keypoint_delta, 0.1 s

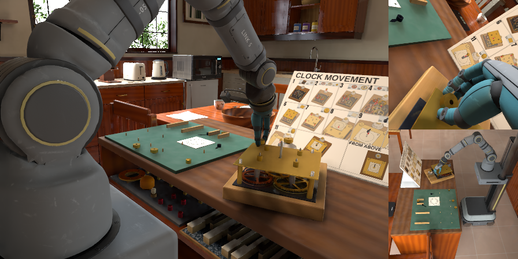R 178 226 733, 0 100 -1, 48 1 88, 16, tips 11 24 104, 20 53 104, 5 54 105. Base. Camera 323, 0 26 97, 100 -1 0

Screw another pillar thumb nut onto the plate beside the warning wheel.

R499501502499501520500500480t503516495i500497499m500492497 B500500500
